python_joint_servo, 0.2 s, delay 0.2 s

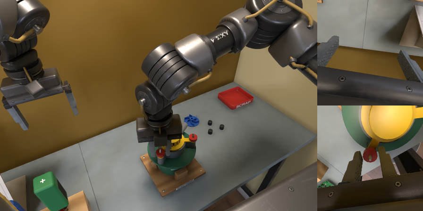R joints 121 -14 -100 95 -69 29 40, 401 99 959, 0 0 -100, -33 -95 0, 31. L joints 143 29 -136 89 -77 44 136, 533 343 1087, 0 0 -100, 0 100 0, 110. Torso joints 625. Camera 70 231 1432, 71 -29 -65, -41 -91 -4
right.servo_j([2.117, -0.239, -1.747, 1.652, -1.208, 0.500, 0.697])
right.gripper.move(0.031)
left.servo_j([2.488, 0.513, -2.378, 1.553, -1.350, 0.768, 2.371])
left.gripper.move(0.110)
torso.move(0.625)

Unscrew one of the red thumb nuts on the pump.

right.servo_j([2.110, -0.240, -1.735, 1.647, -1.227, 0.495, 1.681])
left.servo_j([2.489, 0.513, -2.378, 1.553, -1.351, 0.769, 2.370])
torso.move(0.624)
